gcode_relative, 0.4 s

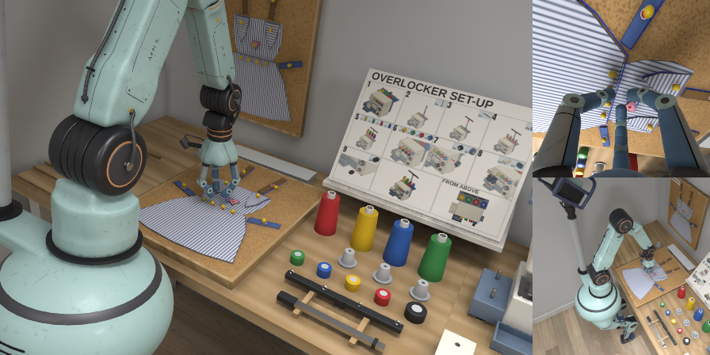R 334 1 38, 1 -1 -100, 96 -27 1, 20, tips 0 -18 146, 15 9 146, -15 9 146. Base. Camera -524 -574 668, 78 40 -49, 50 -86 9

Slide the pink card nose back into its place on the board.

G91 G1 X21.9 Y-28.7 Z-1.6 A0.3 B0.6 C-20.7 S28.0
M100 (thumb) 0.0 -1.4 0.0
M100 (index) 0.3 0.8 1.0
